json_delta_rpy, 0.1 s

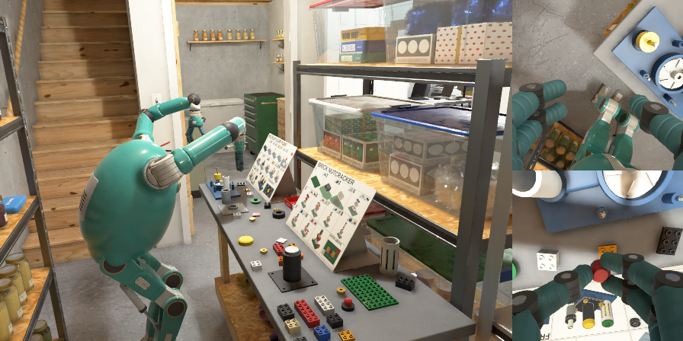R 540 104 132, 0 0 -100, 29 96 0, 5, tips 0 -12 144, 12 10 146, -12 10 146. L 395 351 243, 0 0 -100, 51 -86 0, 55, tips 0 37 146, 12 -35 146, -12 -35 146. Base. Camera -252 -1720 683, 42 87 -27, 90 -44 -3

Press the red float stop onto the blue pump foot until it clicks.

{"right": {"grip": 0.00}, "base": {"forward": 3.0, "left": 13.4, "turn_left": 0.4}}
